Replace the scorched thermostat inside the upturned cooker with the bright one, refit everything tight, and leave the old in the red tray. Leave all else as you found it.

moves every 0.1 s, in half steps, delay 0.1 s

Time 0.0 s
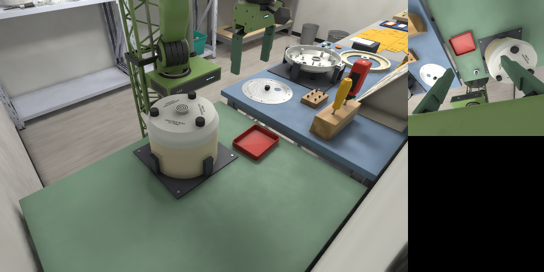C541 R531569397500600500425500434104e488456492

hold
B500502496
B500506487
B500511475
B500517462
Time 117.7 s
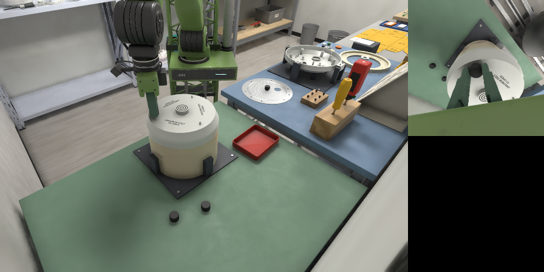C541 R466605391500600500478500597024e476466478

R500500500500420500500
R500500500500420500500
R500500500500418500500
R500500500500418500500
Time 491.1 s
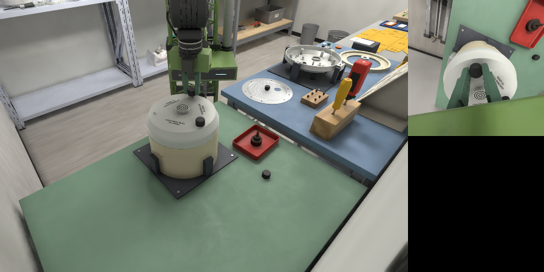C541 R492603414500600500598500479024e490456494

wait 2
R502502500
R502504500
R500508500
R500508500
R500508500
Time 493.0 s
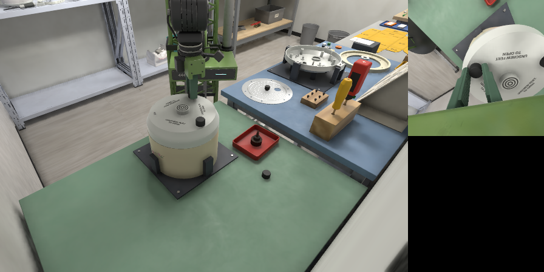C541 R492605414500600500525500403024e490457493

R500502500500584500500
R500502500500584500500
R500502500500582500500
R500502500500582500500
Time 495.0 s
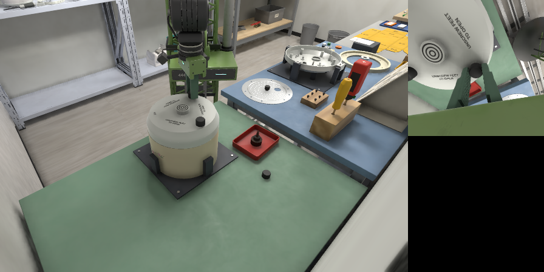C541 R492605414500600500470500595024e490457493

R500502500500582500500
R500502500500582500500
R500502500500582500500
R500502500500582500500
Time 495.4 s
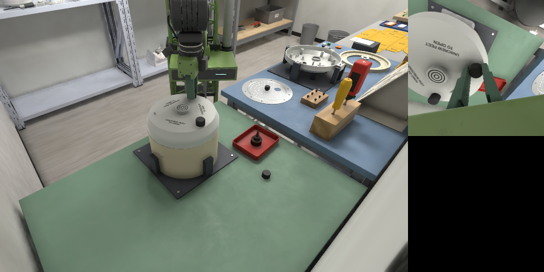C541 R492605414500600500531500595024e490457493

R500502500500584500500
R500502500500584500500
R500502500500582500500
R500502500500582500500
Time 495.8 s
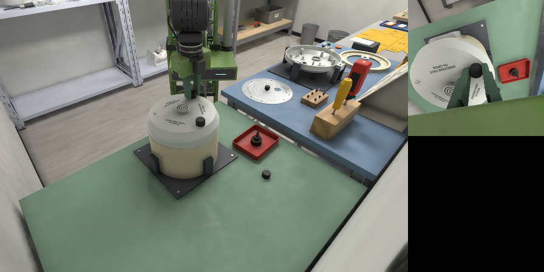C541 R492605414500600500580500559024e490457493

R500502500500564500500
R500502500500532500500
hold
hold
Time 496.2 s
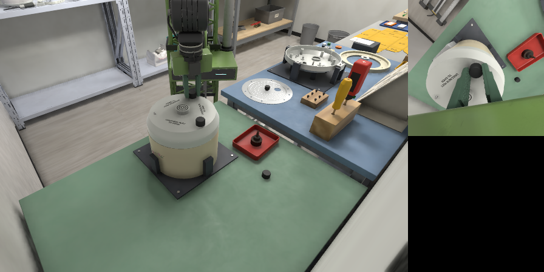C541 R492605414500600500596500526024e490457493

R500502500500488500510
R500502500500472500508
R500502502500450500500
R500500500500432500500
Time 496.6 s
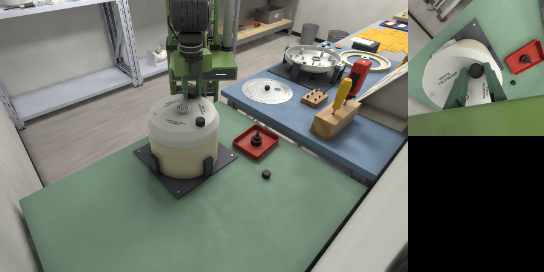C541 R492605414500600500591500540033e490457493

R500498500500422500500
R500498500500420500500
R500500500500418500500
R500500500500418500500
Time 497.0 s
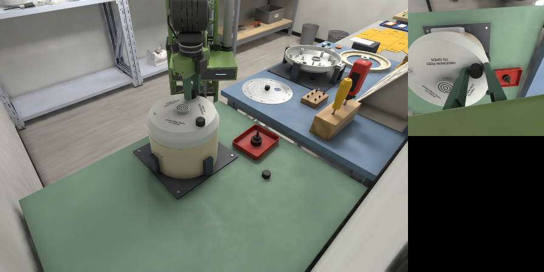C541 R492605414500600500554500584033e490457493

R500500500500418500500
R500500500500418500500
R500500500500418500500
R500500500500418500500
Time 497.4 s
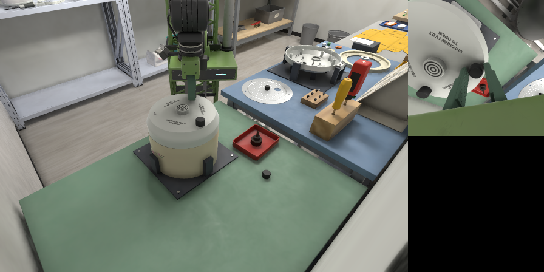C541 R492605414500600500494500600033e490457493

R500500500500418500500
R500500500500418500500
R500500500500418500500
R500500500500418500500
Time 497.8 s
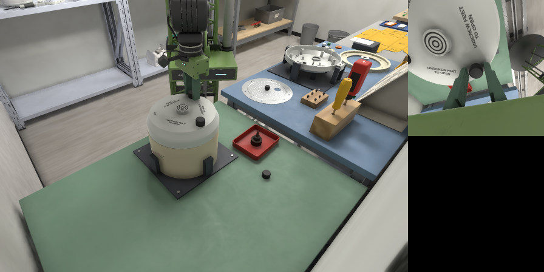C541 R492605414500600500437500577033e490457493

R500502498500418500500
R500500500500418500500
R500498500500418500500
R500500500500418502500
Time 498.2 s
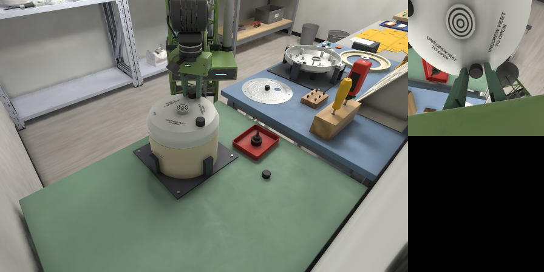C541 R492605414500600500403500526033e490457493

R500500500500418502500
R500500500500418500500
R500500500500418500500
R500500502500418500500
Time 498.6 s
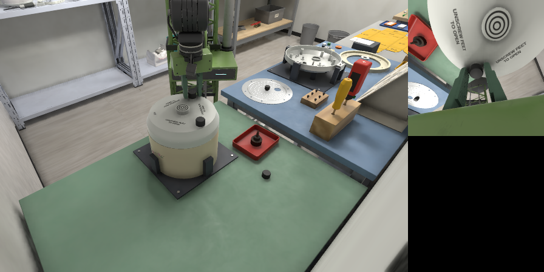C541 R492605414500600500407500464033e490457493

R500500500500418500500
R500500500500418500500
R500500500500418500500
R500500500500418500500
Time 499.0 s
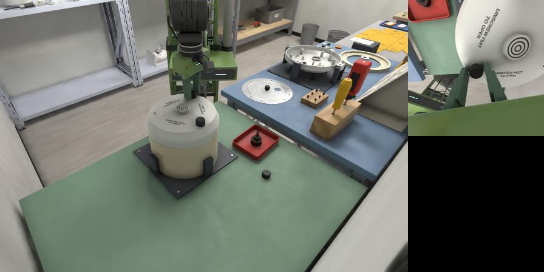C541 R492605414500600500445500416033e490457493

R500500500500418500500
R500500500500418500500
R500500500500418500500
R500500500500418500500
